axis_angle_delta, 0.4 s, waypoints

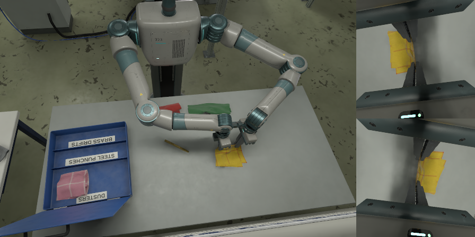R 594 227 924, 11 13 -99, 99 6 12, 3. L 589 319 924, 13 -12 -98, -99 -6 -12, 4. Base. Camera 953 -94 2045, -44 9 -89, 13 99 4

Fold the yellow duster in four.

right position: 2.0 -0.3 5.0; rotation: 0.15 -0.05 0.99 0.3; gripper: 0.0
left position: 1.0 -0.1 5.0; rotation: 0.68 0.73 -0.10 0.4; gripper: 0.0
base: 0.0 0.0 0.0
